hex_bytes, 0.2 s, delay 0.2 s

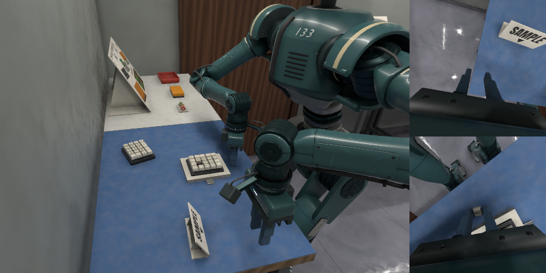R 111 528 758, 0 100 0, -12 0 -99, 24. L 122 433 377, 0 100 0, -26 0 97, 30. Base. Camera 540, 1 50 87, 100 -3 0

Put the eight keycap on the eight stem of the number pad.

7FA8027F07FA8147CBE60800800800800800800BA2800800800
